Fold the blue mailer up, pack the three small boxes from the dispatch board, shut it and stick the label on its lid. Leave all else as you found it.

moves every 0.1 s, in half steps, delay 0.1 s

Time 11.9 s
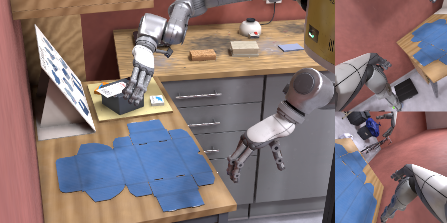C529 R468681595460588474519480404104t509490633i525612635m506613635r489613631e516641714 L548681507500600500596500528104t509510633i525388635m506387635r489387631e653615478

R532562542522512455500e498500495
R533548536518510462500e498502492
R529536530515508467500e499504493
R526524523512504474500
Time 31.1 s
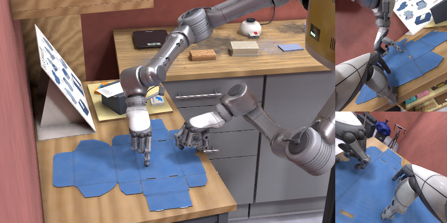C529 R476727595499600499515500401066t509495633i516606635m507547580r489544571e517656688 L510728601472596490590529531027t515480622i517421623m507453580r489457572e586688535

L485502494t501495500
L486500492
L489498494t501491500
Rt501508501 L491496495t502489499
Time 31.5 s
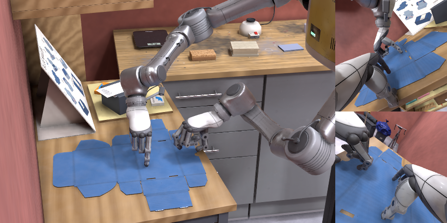C529 R476727596499600499515500401066t510495633i516606635m507547580r489544571e517656688 L509728601473596490591529531031t514485623i517421623m507453580r489457572e586687535

R502542501507500499500t501508502 L491492495t502487499
L489490494t502486498e491490495
L489488494t503485498
L489486494t503483497
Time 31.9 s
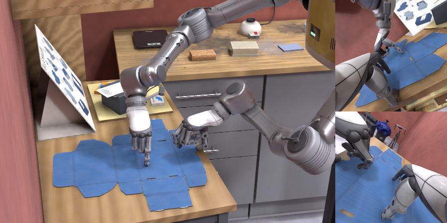C529 R476727596499600500515500401065t510495634i516607635m507547580r489544571e517655688 L509726601472596490591529531031t514485623i517421623m507453580r489457572e585686534

Ri501500501 L488486493t503482497
L488488493t503481496
Rt501508501 Lt504480496
Rt501508501 Lt504479495
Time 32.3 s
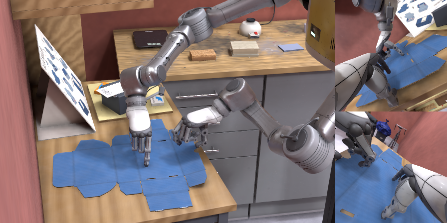C529 R475727596499600500515500401065t510495634i516606636m507547580r489544571e517655688 L509723601473596490591529530030t514484623i517421623m507453580r489457572e584686534

Lt504478495
R504542500 Lt504478495
Ri501500499 Lt504477495
L486498492
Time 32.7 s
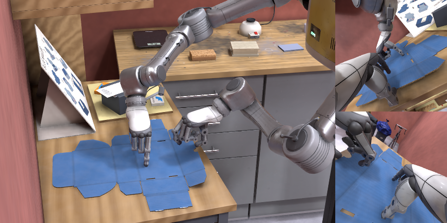C529 R475727596499600500516500401065t510496634i516607636m507547580r489544571e517655688 L509723601473596490591529530028t514482623i517421623m507453580r489457572e584686534

Ri502500499 L481490492t504477494
Ri502499500 L477482492t505476494
L475480491
Rt501509501 L471482491
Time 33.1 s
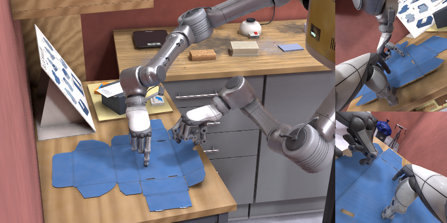C529 R475727595498600500516500401065t510495634i516607634m507547580r489544571e517655688 L508720601473596491591529530027t515480621i517421623m507453580r489457572e583684534

Ri502498501 L469484490
Ri502498502 L475492491
Rt501509502 L497502494e498498495
L517510493t502491499
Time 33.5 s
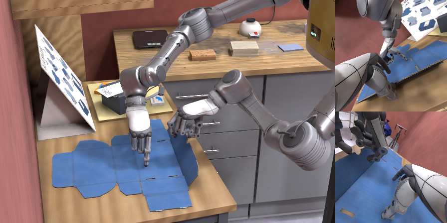C529 R475727595498600500516500401065t510495633i516607635m507547580r489544571e517655688 L505716600473596491591529530011t518464618i517421623m507453580r489457572e581683533

Ri502498501 L527512487500494500500t499503503
L532514483501492498500t497515505
L530522478501488498500t497517504
L523530469502484496500t498512502
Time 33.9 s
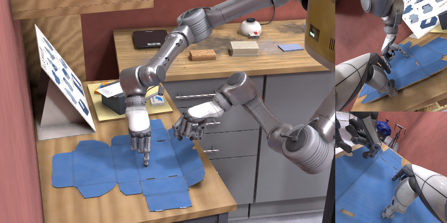C529 R475727595499600500515500401065t510496634i516607636m507547580r489544571e517655688 L511719598473596490589529534015t517469621i517421623m507453580r489457572e586686532

L514534462503482495500e522512494
L508532456502482496500e519506490
Ri501497500 L505526457500484496500t500501500
L505520466500488496500
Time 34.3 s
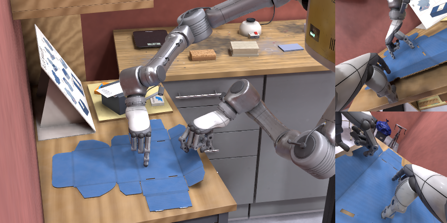C529 R475727595499600500515500401065t510496634i516607636m507547580r489544571e517655688 L515726589478597488584525547024t515477622i517421623m507453580r489457572e591688530

L501512482501494498500
L499504493
Ri502497500
hold
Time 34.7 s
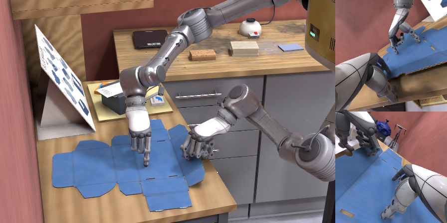C529 R475727595499600500515500401065t510495634i516607635m507547580r489544571e517655688 L516727587479597488583524550024t515477622i517421623m507453580r489457572e593689529

Ri502497501 L495502497
L485502494
L477500492
Rt501509501i501496502 L475492491500504500500
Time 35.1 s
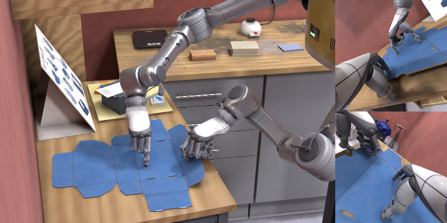C529 R475727595499600500515500401065t510495634i516607635m507547580r489544571e517655688 L513727586479597487583524550024t515477622i517421623m507453580r489457572e591688530

L477484488500510500500
L476474485500516500500e488470468
L472468485500520500500e486464463
L468466483503526499500t500499500e489460458
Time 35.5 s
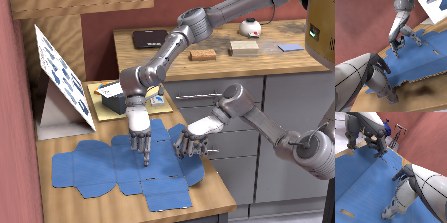C529 R475727595499600500515500401065t510495633i516607636m507547580r489544571e517655688 L509723584478597489587525542025t515479622i517421623m507453580r489457572e589683524

L463470480503528499500e491456454
L459474475500530500500e493454455
Ri502496501 L455480473500526500500t501495499e491456461
L454492471502516501500e491468475
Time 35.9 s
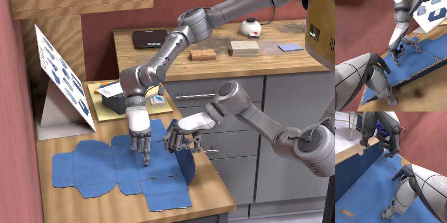C529 R475727595499600500515500401065t510495633i516607636m507547580r489544571e517655688 L500717580477597494595524521028t514481623i517421623m507453580r489457572e587674516

L453502470502508501500t501493499e491480488
L453514470e492488498
L455520473t501493500e491494504
L463526480t501493500
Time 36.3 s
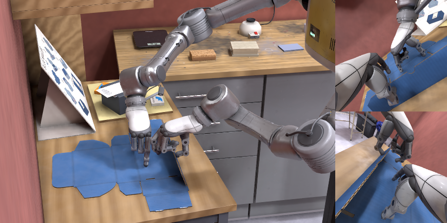C529 R475727595499600500515500401065t510495633i516607635m507547580r489544571e517655688 L492718576476597495595524518026t515479622i517421623m507453580r489457572e585670515

Ri502495501 L470528484t501493500
Rt502510502 L475528487
L480530487
L483528486t502489501
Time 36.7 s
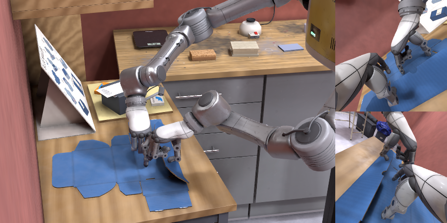C529 R475727595498600500516500401065t510496634i516607635m507547580r489544571e517655688 L487721574477597496596524518029t514482621i517421623m507453580r489457572e583671516

L491520488t502488501
L504506488t502486502
L516494491t502486502
L526484494t502488501
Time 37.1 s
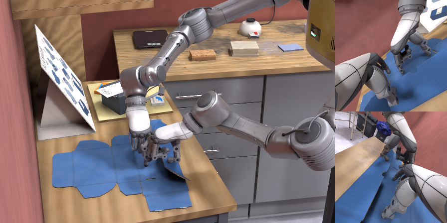C529 R475727595499600500515500401065t510495634i516607635m507547580r489544571e517655688 L489720574477597496595524518022t515475623i517421623m507453580r489457572e585671515

L537482499e517496482
L545486506t500497500e518498484
Ri502494502 L549492506i500501500e521504486
L551496503t500503500e525504484
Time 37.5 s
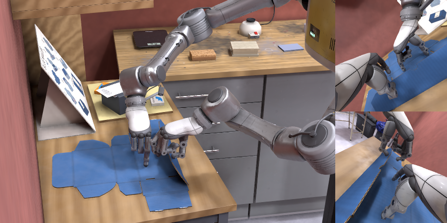C529 R475727595499600500515500401065t510495634i516606635m507547580r489544571e517655688 L497716574476597495595525518015t517468623i517421623m507453580r489457572e589671511

Ri502494501 L553492495501500498500i500502500
L553478486500500496500t499504499i500501500
L551476482502500496500t499505499
L542490482509502500500t499507500i500497500
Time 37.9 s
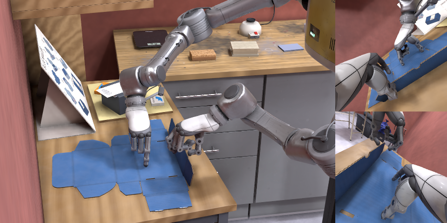C529 R475727595499600500515500401066t509495634i516606635m507547580r489544571e517655688 L508712573477597496595524518018t516472622i517423623m507453580r489457572e596670505

L535502482514504503500t499504500i500499500
Ri502494502 L532508483515504506500t499505500i499496500
L531508485517504507500t500503500i500498500
L531506485517506507500t499505502i499495502e559494471
